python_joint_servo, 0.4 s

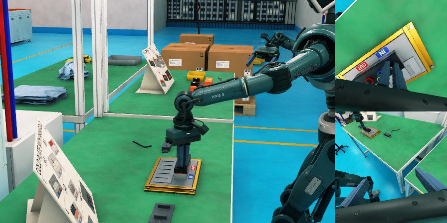R joints -17 65 30 121 -64 75 -49, 365 -287 270, 29 77 -57, 94 -35 0, 110. L joints 60 74 -74 56 91 -75 -52, 411 633 72, 0 0 -100, 55 84 0, 8. Torso joints 432. Base. Camera -86 1964 626, 37 -89 -26, -92 -39 2
right.servo_j([-0.290, 1.127, 0.521, 2.110, -1.121, 1.307, -0.858])
right.gripper.move(0.110)
left.servo_j([1.048, 1.287, -1.298, 0.980, 1.587, -1.301, -0.913])
left.gripper.move(0.008)
torso.move(0.432)
base.move(0.000, 0.000, 0.000)

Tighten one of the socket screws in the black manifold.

right.servo_j([-0.292, 1.125, 0.521, 2.110, -1.122, 1.307, -0.860])
left.servo_j([1.050, 1.262, -1.285, 0.935, 1.581, -1.307, -1.896])
left.gripper.move(0.000)
torso.move(0.433)
